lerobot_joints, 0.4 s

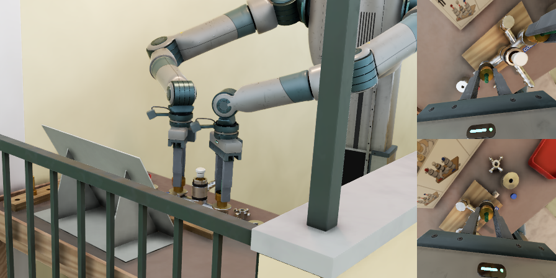R joints 50 53 -71 102 -116 82 -65, 547 -344 94, 0 0 -100, -93 -38 0, 39. L joints 73 -11 -105 61 -99 72 -146, 577 -182 94, 0 0 -100, -66 -75 1, 39. Torso joints 896. Base. Camera 2035 572 701, -84 -47 -26, -49 87 4
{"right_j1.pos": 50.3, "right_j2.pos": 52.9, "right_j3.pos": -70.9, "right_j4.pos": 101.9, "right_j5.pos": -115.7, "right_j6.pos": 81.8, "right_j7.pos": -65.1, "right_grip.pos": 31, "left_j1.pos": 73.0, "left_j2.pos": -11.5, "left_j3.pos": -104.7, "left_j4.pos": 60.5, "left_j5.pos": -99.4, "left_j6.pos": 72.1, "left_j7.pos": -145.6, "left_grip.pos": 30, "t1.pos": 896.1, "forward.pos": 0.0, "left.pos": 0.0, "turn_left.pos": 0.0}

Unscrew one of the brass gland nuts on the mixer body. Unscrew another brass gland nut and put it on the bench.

{"right_j1.pos": 55.3, "right_j2.pos": 54.0, "right_j3.pos": -77.9, "right_j4.pos": 102.4, "right_j5.pos": -113.6, "right_j6.pos": 78.5, "right_j7.pos": -122.5, "right_grip.pos": 20, "left_j1.pos": 72.2, "left_j2.pos": -11.1, "left_j3.pos": -102.6, "left_j4.pos": 61.2, "left_j5.pos": -101.5, "left_j6.pos": 73.6, "left_j7.pos": -98.6, "left_grip.pos": 20, "t1.pos": 896.1, "forward.pos": 0.0, "left.pos": -0.1, "turn_left.pos": 0.0}
